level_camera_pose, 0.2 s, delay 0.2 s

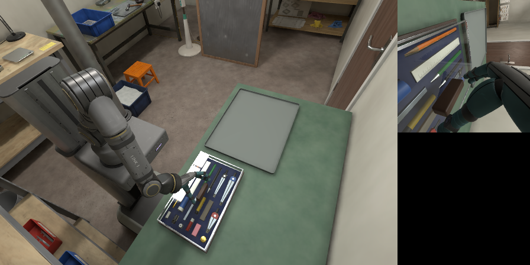R -72 726 292, 52 80 -31, 51 0 86, 81, tips 13 -11 103, 18 89 104, 3 90 105. Base. Camera 799, -8 79 61, 99 11 0
R482681323552580469551500586081t500500500i500500500m500500500 B500500500

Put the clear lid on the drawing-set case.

R482667323552580469551500586081i500501500
